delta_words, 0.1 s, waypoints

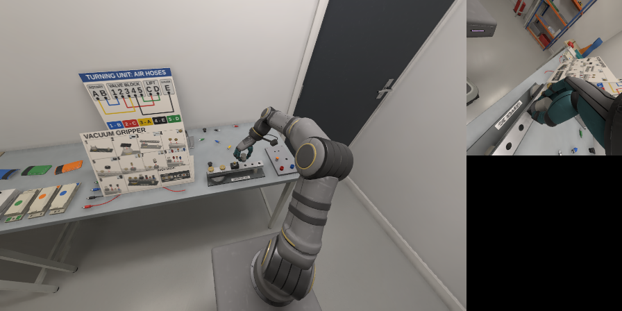R 47 521 483, 0 100 1, -96 0 -27, 20, tips 13 23 104, 18 55 105, 4 56 105. Base. Camera 1518, 0 72 69, 100 0 0

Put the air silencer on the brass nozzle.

R left 28 down 2 away 8 tipnear 1 ccw 17 close 14t501511497i499492498m500495499 B499501500
